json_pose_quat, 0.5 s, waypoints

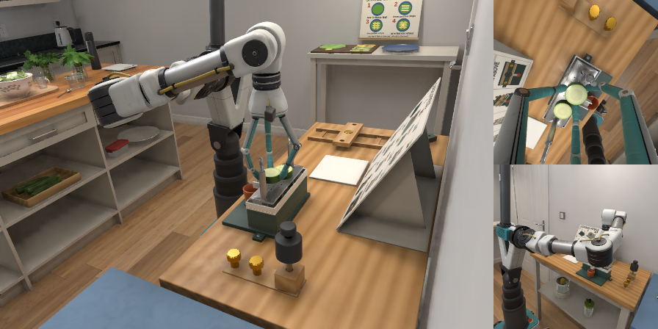R 431 -454 133, 0 0 -100, -100 0 0, 42, tips 0 -27 199, 25 14 199, -24 14 199. Base. Camera 786 -1133 539, -47 76 -44, 87 49 -8
{"arm": {"position": [0.431, -0.454, 0.133], "rotation": [0.001, 0.708, -0.706, 0.000], "gripper": 0.042, "thumb": [0.000, -0.027, 0.199], "index": [0.025, 0.014, 0.199], "middle": [-0.024, 0.014, 0.199]}, "base": [0.000, 0.000, 0.000]}

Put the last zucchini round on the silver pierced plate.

{"arm": {"position": [0.432, -0.454, 0.126], "rotation": [0.000, 0.708, -0.706, 0.001], "gripper": 0.027, "thumb": [0.000, -0.022, 0.198], "index": [0.015, 0.009, 0.197], "middle": [-0.014, 0.009, 0.197]}}
